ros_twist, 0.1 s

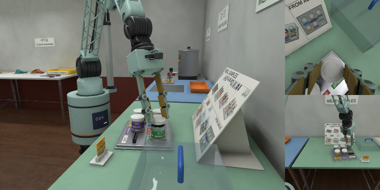R 767 -153 969, 35 -8 -93, -21 -98 0, 58. Base. Camera 1195 -665 1205, -68 69 -23, 72 70 -2

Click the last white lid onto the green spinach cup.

twist: {linear: {x: -0.004, y: 0.002, z: -0.049}, angular: {x: 0.00, y: 0.00, z: 0.00}}
gripper: {position: 0.048}
cmd_vel: {linear: {x: 0.000, y: 0.000}, angular: {z: 0.00}}
